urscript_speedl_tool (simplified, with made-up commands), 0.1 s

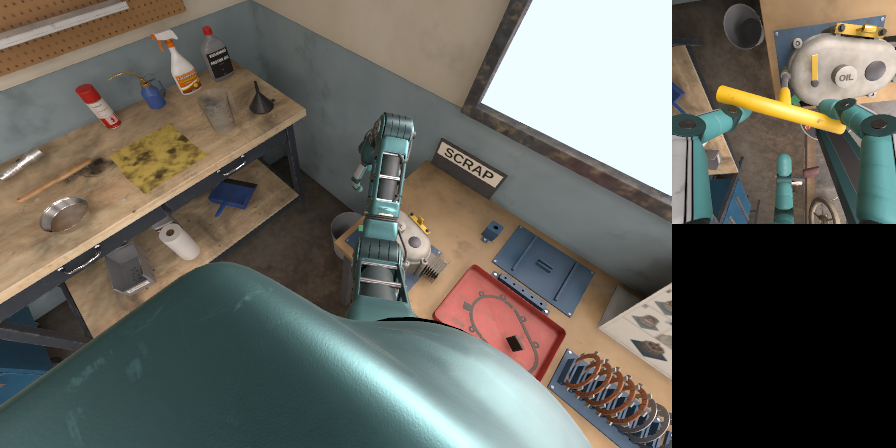R 105 607 516, 0 100 0, 14 0 -99, 79, tips 0 -47 153, 43 25 152, -41 24 152. Base. Camera 889, 0 86 52, 100 0 0

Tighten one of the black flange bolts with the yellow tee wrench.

speedl(in_tool([0.014, 0.012, -0.028, 0.07, -0.03, -0.83]), a=5)
rq_move(116)
set_thumb([0.000, 0.000, 0.000])
set_index([0.000, 0.000, 0.000])
set_middle([0.000, 0.000, 0.000])
set_base([0.000, 0.000, 0.00])
